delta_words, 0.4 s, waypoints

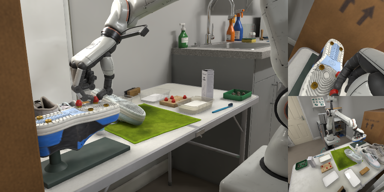R -154 216 812, -2 100 -2, -77 -3 -64, 1, tips 24 49 155, 26 81 157, 9 62 102, -14 57 90, -30 56 81. Base. Camera 1072, -1 24 97, 100 3 0

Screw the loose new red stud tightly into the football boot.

R right 1 down 1 away 1 cw 20 close 1t501504499i501496498m500500501r500500501l500500500 B500500500
